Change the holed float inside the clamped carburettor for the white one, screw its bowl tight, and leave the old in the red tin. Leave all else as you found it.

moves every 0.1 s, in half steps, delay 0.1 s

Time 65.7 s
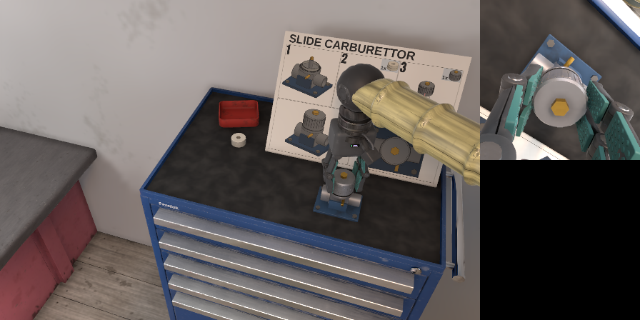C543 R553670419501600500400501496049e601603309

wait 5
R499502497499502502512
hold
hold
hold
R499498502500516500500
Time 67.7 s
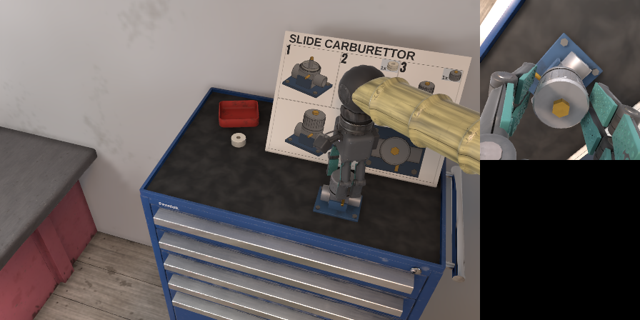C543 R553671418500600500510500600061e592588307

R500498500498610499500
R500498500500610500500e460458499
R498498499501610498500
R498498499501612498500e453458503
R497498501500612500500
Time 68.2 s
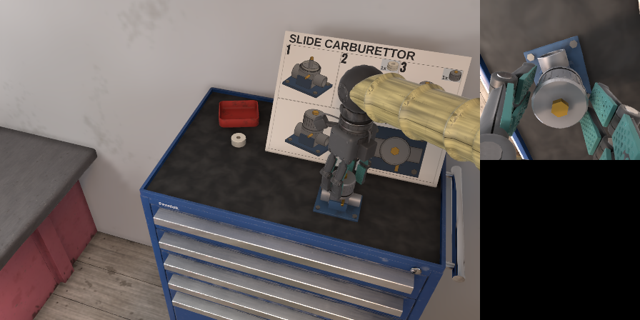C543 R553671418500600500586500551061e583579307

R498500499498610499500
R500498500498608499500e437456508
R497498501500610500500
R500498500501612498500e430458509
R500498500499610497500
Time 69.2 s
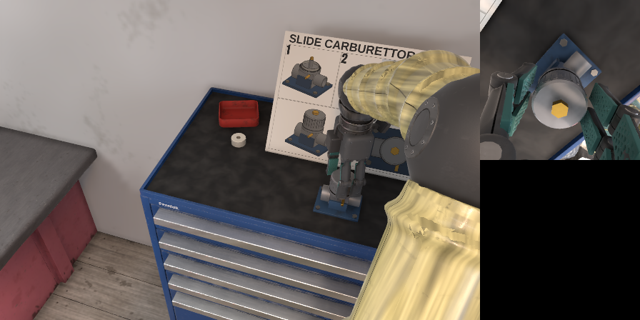C543 R553671418500600500501500400061e545557313

R498500499498608499500e410488525
R497498501498610499500
R499498502498610499500e411498528
R500500500499610497500
R500500500501606498500
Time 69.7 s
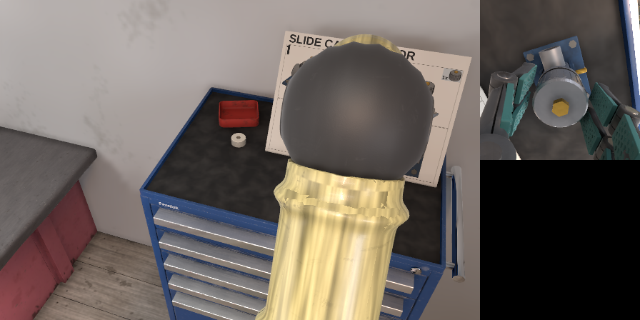C543 R553671419499600500414499449061e521555319

R498498499500590500500e430510522
R498498499500568500500
R503500499500536500500
hold
hold
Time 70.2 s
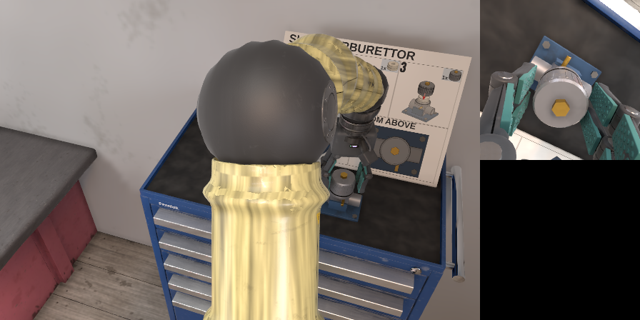C543 R553671418499600500400499508061e504557325

R498500499500500500460
R497500501500500500460
R497500501501498498460
R500500500501498498490
R500500500500490500490
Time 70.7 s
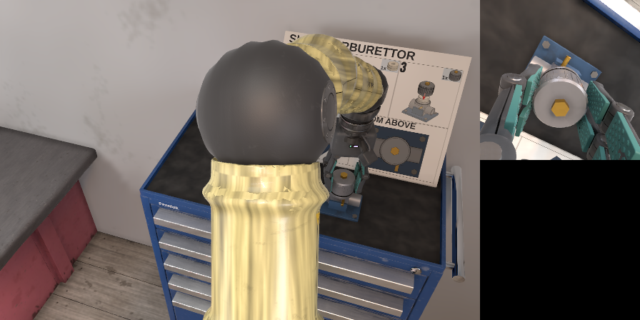C543 R553671418500600500400500508050e504557325

R500500500498464499490
R500500500500434500500e552490482
R500500500500410500500
R500500500500396500500e590490470
R500498500502392501500
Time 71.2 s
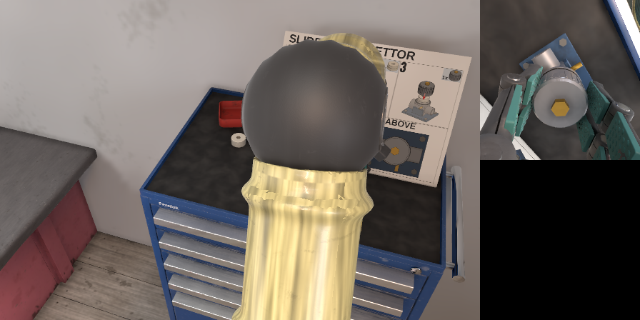C543 R553671418500600499411500454050e513555322

R500498500501390503500
R500498500501390503500e596508471
R500498500501390503500
R500498500501390503500e598518476
R500498500499390502500
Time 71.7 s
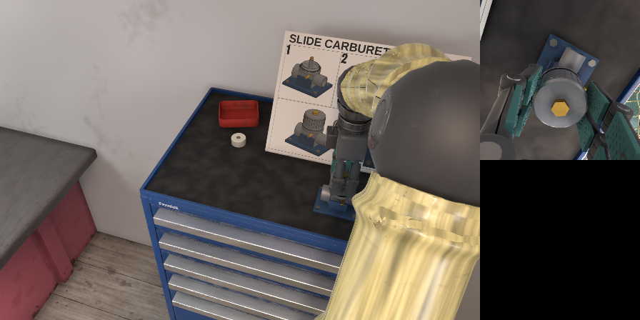C543 R553671418501600500495500400050e538556314

R500498500499390502500e593530481
R500498500499390502500
R500498500499390502500
R500498500499390502500e583542487
R500498500501390503500
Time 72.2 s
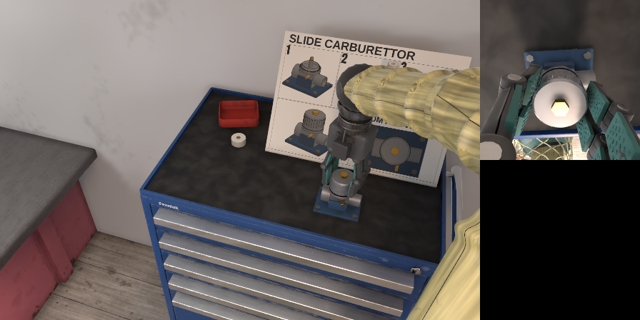C543 R553671418501600500584499445050e561563309

R500498500501390503500
R500498500499390502500e568550495
R499496502499390502500
R500496500500390504500
R500496500501388503500e554548496
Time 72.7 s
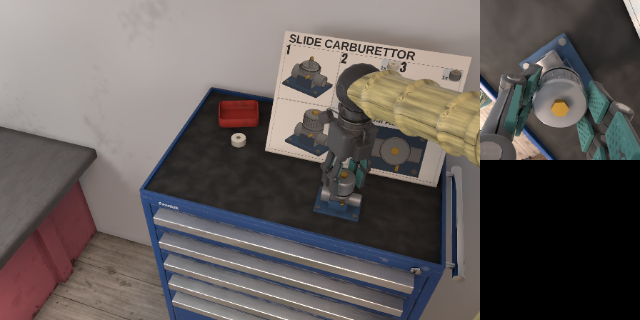C543 R553670418501600500589499545050e579575307

R500496500499390502500
R500496500499390502500e542546502
R498496499501390503500
R498496499501390503500
R498496499500392500500e529540504
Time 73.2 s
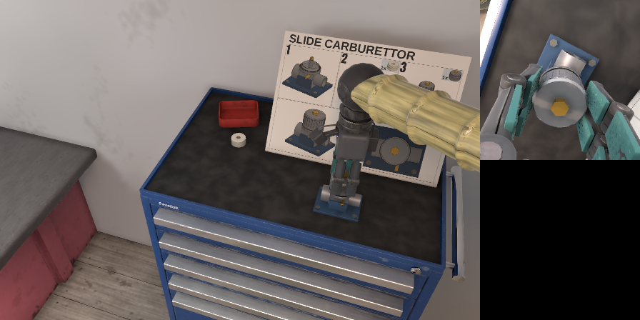C543 R553670419500600500506500600050e592588307

R497496501500394500500
R498496499499394502500
R498496499499396502500e522534505
R498496499499396502500
R498494499501396503500
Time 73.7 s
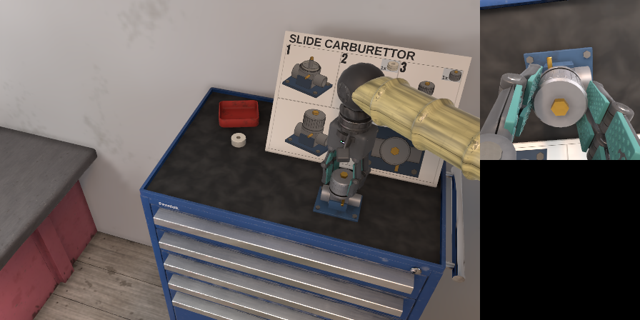C543 R553670419500600500419500559050e599597308

R498494499501408503500e514528503
R498494499500424500500
R498494499500454500500
R498500499500482500500
hold
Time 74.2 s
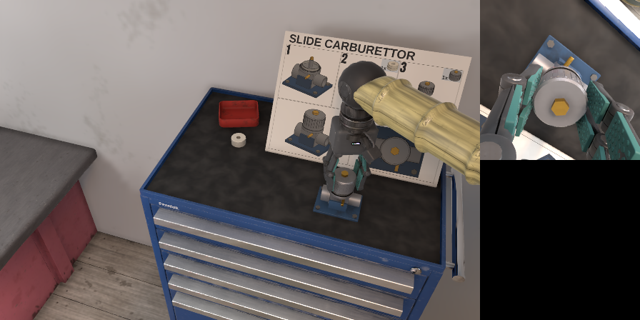C543 R553669418500600500400500497050e602603309

hold
R498490499
R500482500500508500500
R496472500500544500500e489480499
R490468502498582499500e480468499
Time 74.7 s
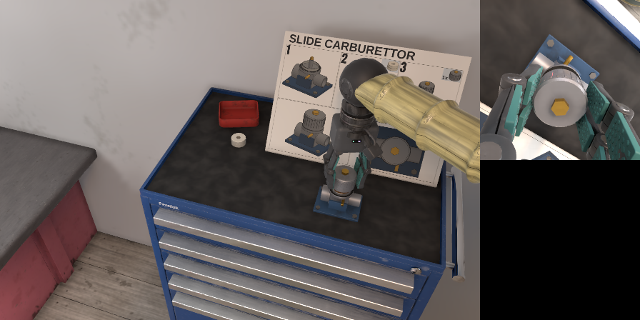C543 R553667419499600500400499503050e602603308

R474470507498598499500e469458507
R460478513499598497500e461456514
R447488515499598497500e453454521
R437496517501598498500e447454524
R434500520500598500500e441454526
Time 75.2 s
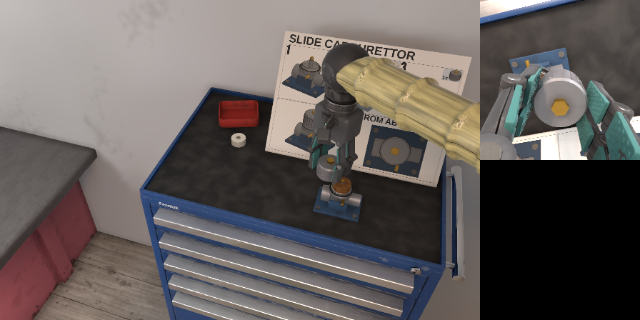C543 R544662421500600499441501580050e593592311

R431502520500600500500e434454527
R434514520501602498500e433456528
R439528518501600498500
R455542513500602500500
R474554507500604500500
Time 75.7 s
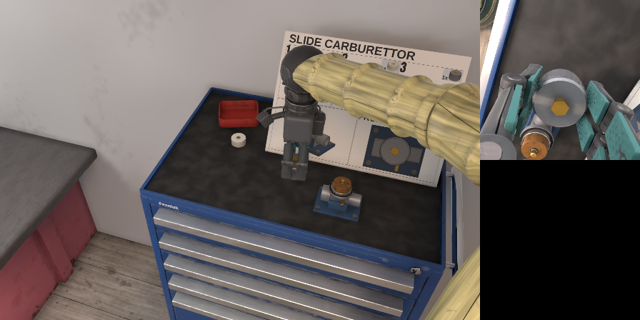C543 R527666426500600500531500595050e575580319

R490558502502604501500e455476513
R498552499501604498500e456478511
R501542498501602498500
R498534499501602498500
R498524499500602500500
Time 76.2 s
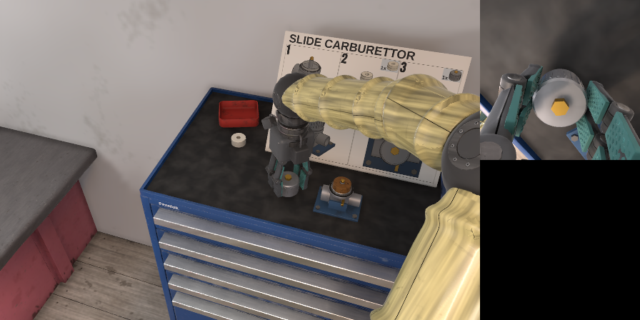C543 R525681427500600500596500528050e560572324

R500516500500604500500e435472509
R500510500500572500500
R498506499500530500500
R500504500
hold
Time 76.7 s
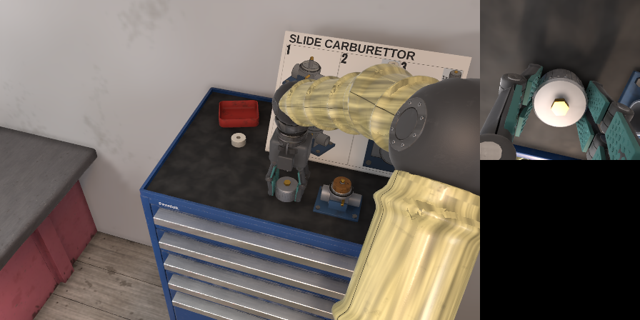C543 R524684427500600500594501466050e547567325

hold
R500500500
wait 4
R498500499500500500512
hold
hold
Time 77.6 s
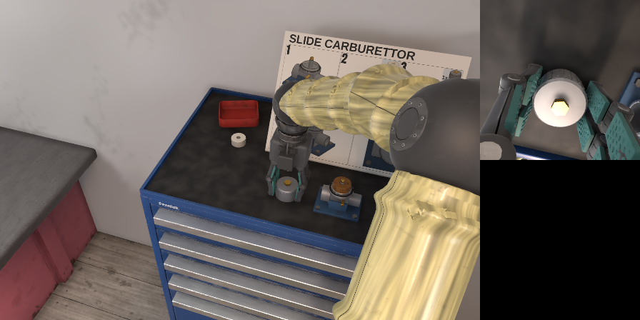C543 R525684427500600500594500466054e547567325

hold
R500490500
R500474500
R498454499
R498438499
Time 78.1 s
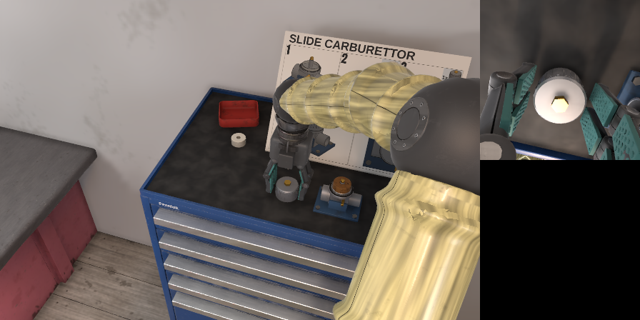C543 R525682427499600500594501466062e547566324

R507428499500500500492
R522424493e513482466
R546438486e527488462
R569462480e539494464
R584484476e547502466
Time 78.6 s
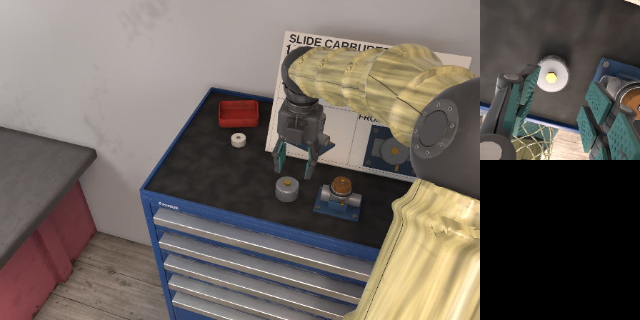C543 R530664425500600500594500466054e549561316

R585496474e548506469
R577506477e542508475
R564516481e533508484
R540528487e522510496
R516536495e511510506
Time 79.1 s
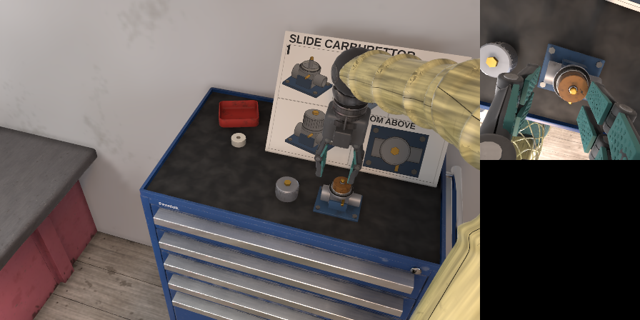C543 R551664419499600500594501466054e561562308

R503532499e503508511
R497522501e500506509
R498512499e500504504
Re499502502
hold
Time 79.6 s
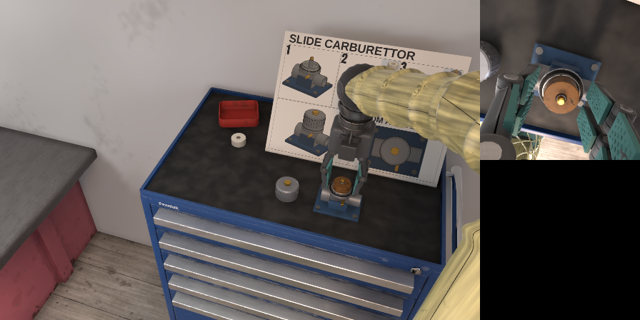C543 R553671419500600500594500466054e563564309

hold
R498498499500500500477
hold
hold
hold
hold
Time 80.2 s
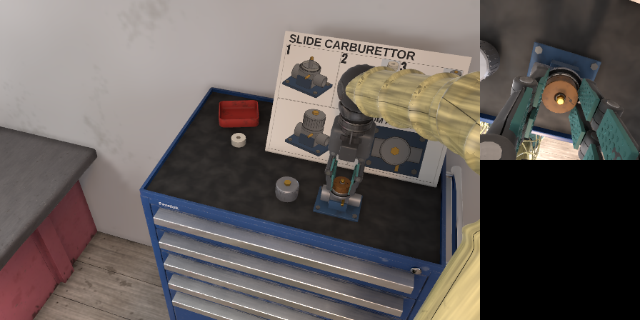C543 R553671419499600500594501466035e563564309

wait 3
R499488502
R499476502
R497462501
R495452502
R489448508e490488493
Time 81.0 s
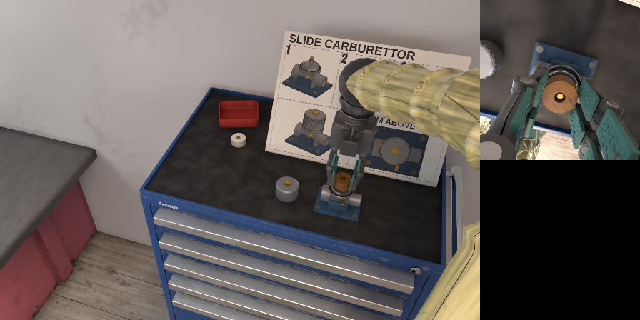C543 R553667419499600500594500466035e562563308

R478452516e487492502
R456470533501498498500e475498523
R436492550503494499500
R421504561503492499500
R415506564504490500500
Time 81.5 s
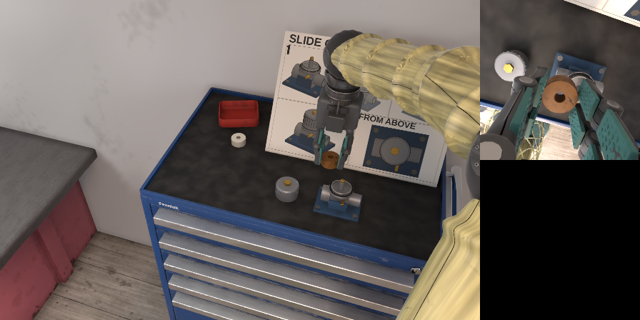C543 R544657426500600501595500468035e556562312

R412508565506490501500
R412508565506490501500
R412508565506490501500e453522557
R411508567505490498500e453526557
R411508567505490498500
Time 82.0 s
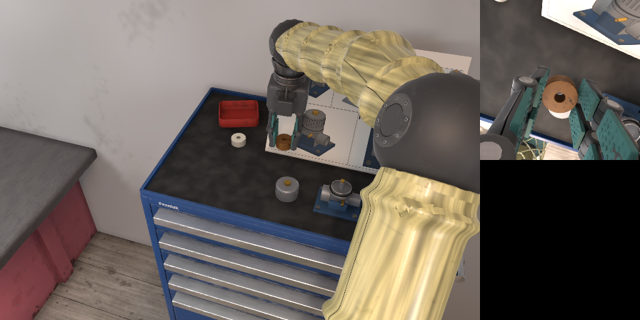C543 R520659443500600504597501477035e542566328

R415508568506490501500
R421512574506490501500
R433514582507490499500
R453518595507490499500
R473520601507490499500
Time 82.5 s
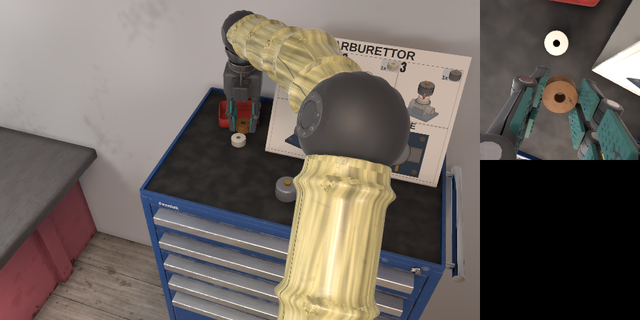C543 R498662463500600508599501486035e527577345

R492522597507490499500
R506520589505490498500
R512516576505490498500
R512516567507490499500
R512512556507492499500
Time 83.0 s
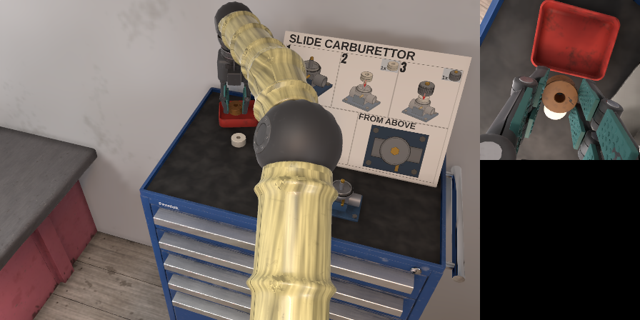C543 R496667487500599512600501496035e517599363

R511510544505492498500
R507506526504494497500
hold
R503496499503500499500
hold
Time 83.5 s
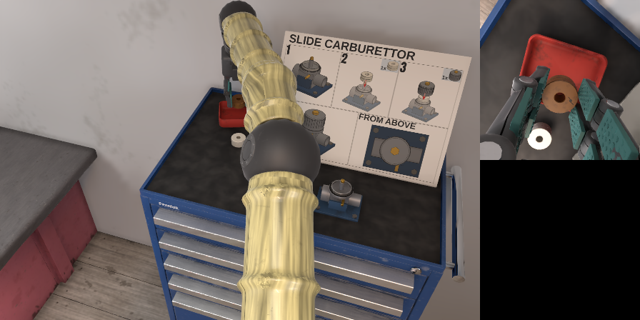C543 R497670497500599515600500502035e513611369

hold
hold
hold
hold
R502498501
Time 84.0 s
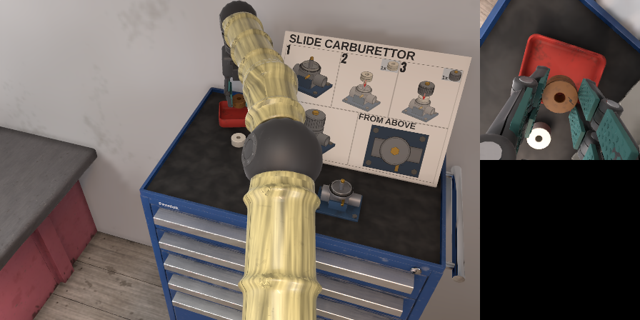C543 R498669497500599516600500502035e513610369

hold
hold
hold
R497510505
R496520512
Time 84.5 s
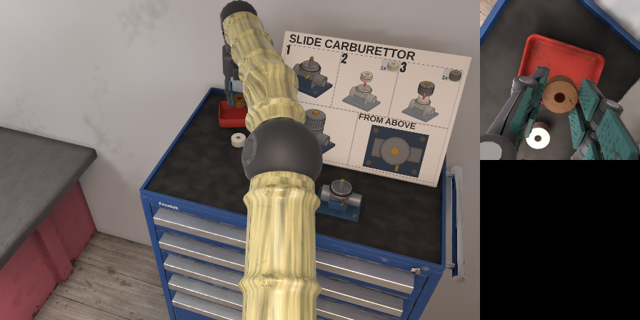C543 R498669497500599516600500502035e513610369

R497534514
R498540512
R498540508
R499532506
R498522504
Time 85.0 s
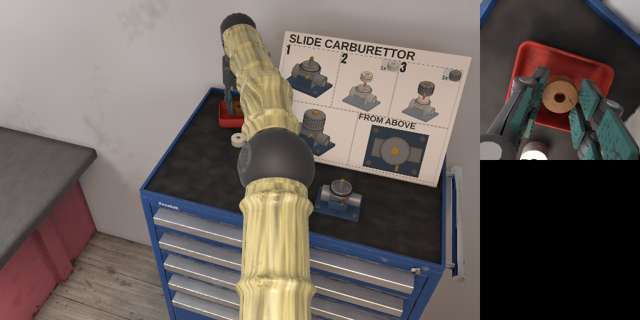C543 R497679500500599516600500502035e512617372

R499516502
R500510500e507508504
R500508500
hold
hold
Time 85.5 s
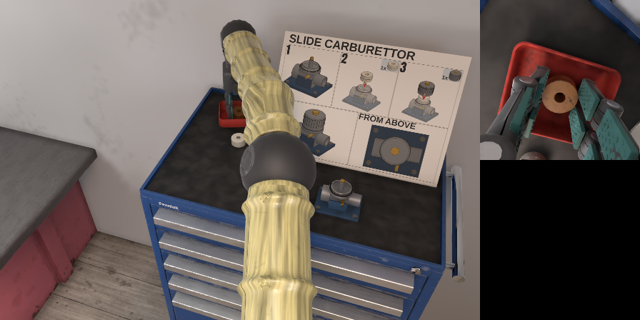C543 R497682501500599516600500502035e513619373

hold
hold
hold
R500502500
hold
hold
R498502499500500500512
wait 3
R501490498
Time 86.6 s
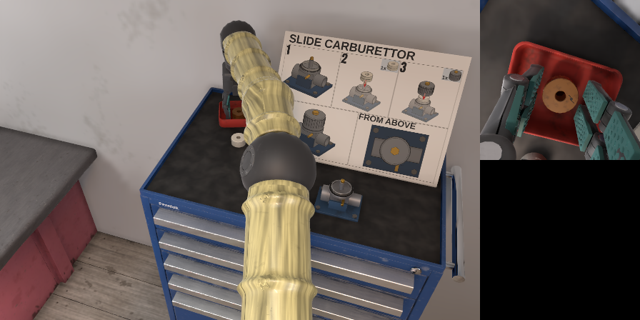C543 R497683501500599516600500502047e513619372

R499478497
R500462496498502499500
R500450491497508501500
R499450477495512502517
R498458456492516503500
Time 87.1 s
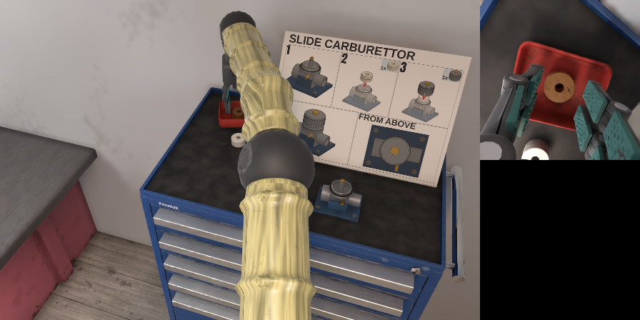C543 R497676500500599515600500499047e512617372

R498476438490520502500
R500502426490522502500
R500520426490522502500
R498520434490522502500e527452469
R498516447490522502500e517470480
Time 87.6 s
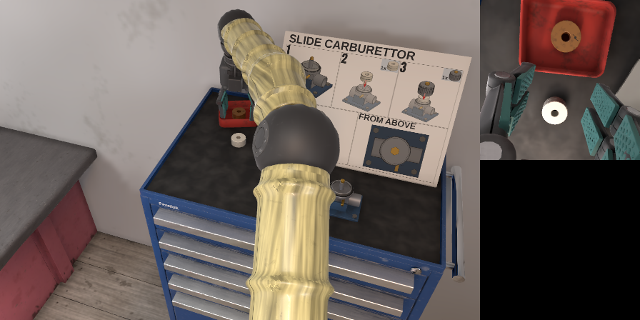C543 R497672484500600507598501481064e518598362

R499512459488520501500
R499508475490516502500
R499504488
hold
hold
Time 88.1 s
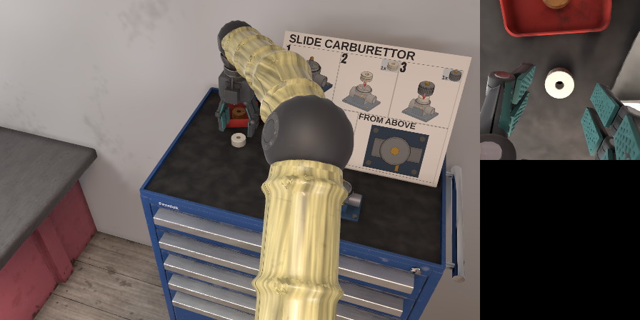C543 R497675474500600500594500466064e520593359

hold
R498514499500500500496
R498528499
R498534499
R498532499
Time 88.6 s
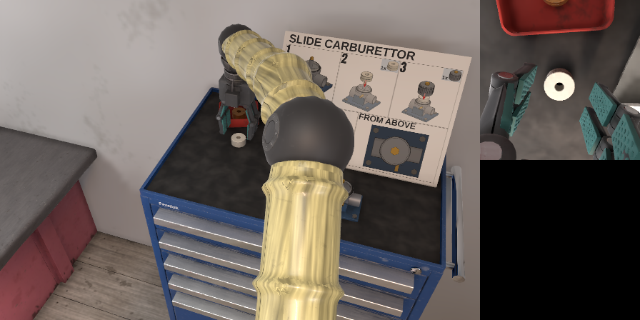C543 R497678474500600500594500466060e520594359

R498524499
R498514499
R500506500
hold
R500500500500500500471
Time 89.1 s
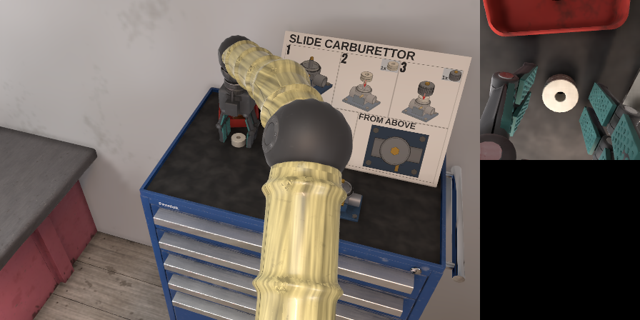C543 R497684474500600500594500466060e520596360

hold
hold
hold
hold
hold
hold
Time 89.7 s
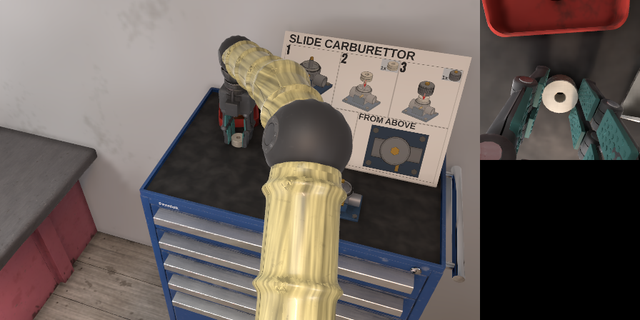C543 R497684474500600500594500466035e520596360

hold
R499484497
R499466493
R503450481
R509446466
R520448445e529440452
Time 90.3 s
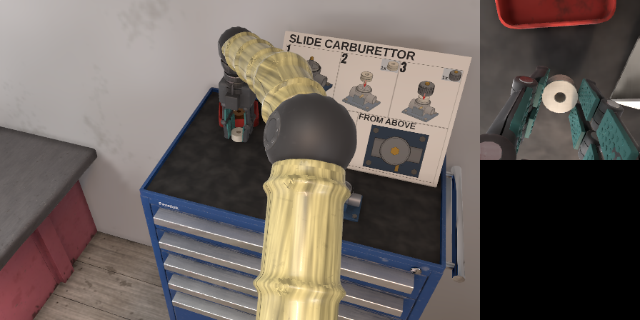C543 R497677471500600500594500466035e520592358

R531450428e543432439
R541456420e548434433
R548466421e548442433
R558476427e551452436
R569480432e555460438
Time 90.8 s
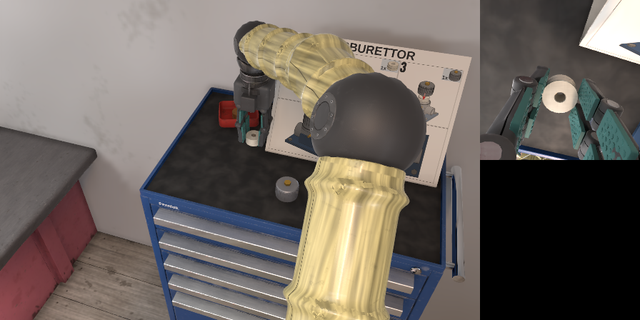C543 R509665450500600501594500466035e534572337

R576482436e555468441
R581484440e556476444
R581488443e555480445
R580490445e553482446
R580490445e551486445
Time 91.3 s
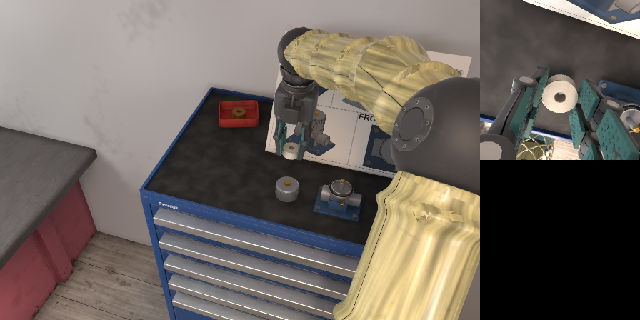C543 R529661435500600501594501466035e547566324

R580490445e552488444
R575494447e547492448
R565500453e540496453
R553506462e532498465
R539510473e524500476
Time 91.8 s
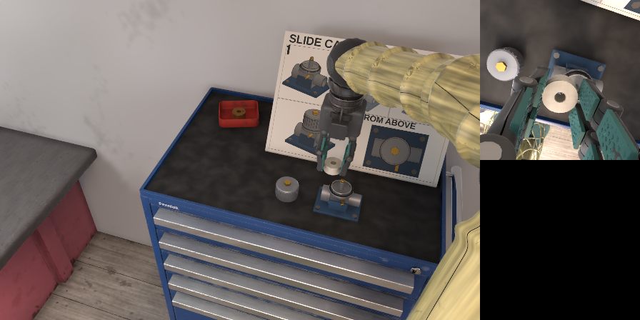C543 R549660421500600500594501466035e560563309

R522514484e514502489
R508514493
R500508500
hold
hold
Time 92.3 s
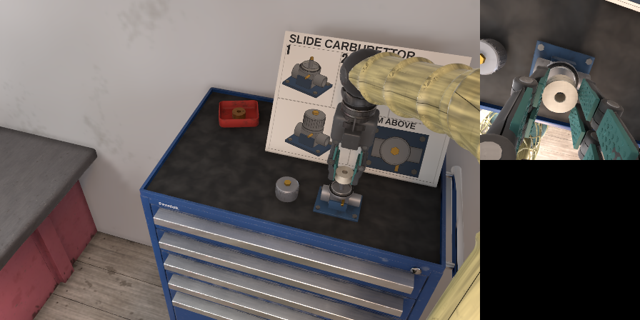C543 R553663419500600500594500466035e564563306

hold
R500500500
R498504499
R498508499
R500510500
R500512500
